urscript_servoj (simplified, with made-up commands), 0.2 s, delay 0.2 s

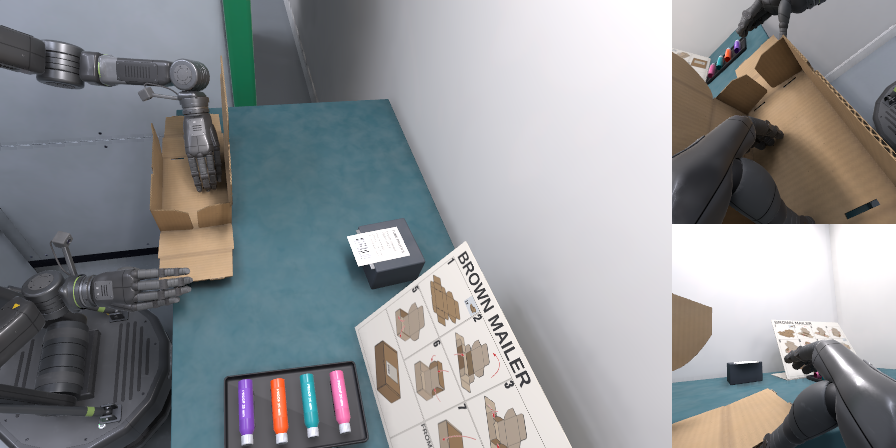R joints -2 30 -55 105 -87 -65 142, 402 -125 911, 89 26 -37, 45 -55 70, 96, tips 14 -14 122, 21 106 124, 4 106 126, -13 107 122, -28 105 102. L joints 34 33 -32 81 78 -81 -68, 458 188 876, 1 -2 -100, -3 100 -2, 96, tips 17 8 122, 21 -106 124, 2 -107 125, -13 -107 121, -28 -103 103. Torso joints 387. Base. Camera 550 -612 1671, 20 58 -79, 97 -21 9
right: servoj([-0.0308, 0.5159, -0.9542, 1.8375, -1.5267, -1.1345, 2.4838])
right: rq_move(0)
right: set_thumb([0.014, -0.014, 0.122])
right: set_index([0.021, 0.106, 0.124])
right: set_middle([0.004, 0.106, 0.126])
right: set_ring([-0.013, 0.107, 0.122])
right: set_little([-0.028, 0.105, 0.102])
left: servoj([0.5968, 0.5769, -0.5624, 1.4127, 1.3689, -1.4189, -1.1864])
left: rq_move(0)
left: set_thumb([0.017, 0.008, 0.122])
left: set_index([0.021, -0.106, 0.124])
left: set_middle([0.002, -0.107, 0.125])
left: set_ring([-0.013, -0.107, 0.121])
left: set_little([-0.028, -0.103, 0.103])
set_torso([0.387])
set_base([0.000, 0.000, 0.0000])

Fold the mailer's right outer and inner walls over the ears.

right: servoj([0.0960, 0.5286, -0.8828, 2.1747, -0.9097, -1.1140, 1.9890])
right: rq_move(1)
right: set_thumb([0.016, -0.010, 0.123])
right: set_index([0.021, 0.106, 0.125])
right: set_little([-0.028, 0.104, 0.103])
left: servoj([0.5953, 0.5735, -0.5783, 1.4050, 1.3495, -1.4223, -1.1831])
left: set_thumb([0.015, 0.008, 0.122])
left: set_middle([0.006, -0.103, 0.126])
left: set_little([-0.028, -0.104, 0.102])
set_base([0.000, 0.000, 0.0003])
